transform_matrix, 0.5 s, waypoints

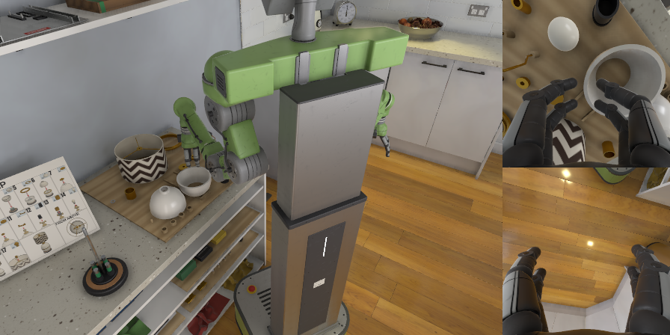R 233 -543 805, 0 0 -100, 71 71 0, 126, tips 18 -74 147, 18 74 147, -18 74 147, -18 -74 147. L 438 246 865, 0 0 -100, -94 34 0, 26, tips 18 21 147, 18 -21 147, -18 -21 147, -18 21 147. Base. Camera -746 500 1734, 73 -32 -61, -42 -91 -3
right matrix: -0.707 0.707 -0.003 0.233 0.707 0.707 0.005 -0.543 0.005 0.001 -1.000 0.805; gripper: 0.126; thumb: 0.018 -0.074 0.147; index: 0.018 0.074 0.147; middle: -0.018 0.074 0.147; ring: -0.018 -0.074 0.147
left matrix: -0.338 -0.941 -0.003 0.438 -0.941 0.338 -0.003 0.246 0.003 0.002 -1.000 0.865; gripper: 0.026; thumb: 0.018 0.021 0.147; index: 0.018 -0.021 0.147; middle: -0.018 -0.021 0.147; ring: -0.018 0.021 0.147
base: 0.000 0.000 0.000

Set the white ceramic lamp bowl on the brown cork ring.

left matrix: -0.339 -0.941 -0.003 0.439 -0.941 0.339 0.001 0.245 0.000 0.003 -1.000 0.828
